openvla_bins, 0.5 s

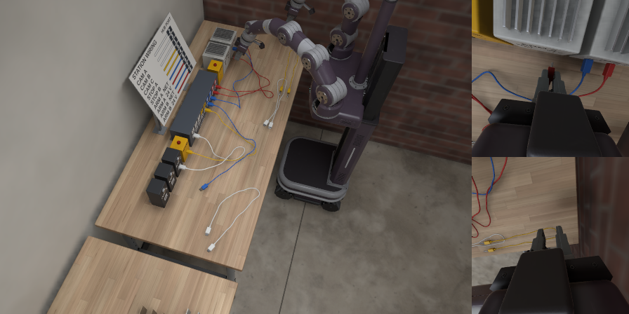R 277 -712 2048, -21 46 86, 29 -82 50, 24. L 10 -540 2077, -33 41 85, 29 -81 51, 12. Base. Camera 1551, 0 -53 -85

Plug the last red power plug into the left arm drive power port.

128 128 128 128 128 128 64 121 128 132 128 127 128 0 128 128 128
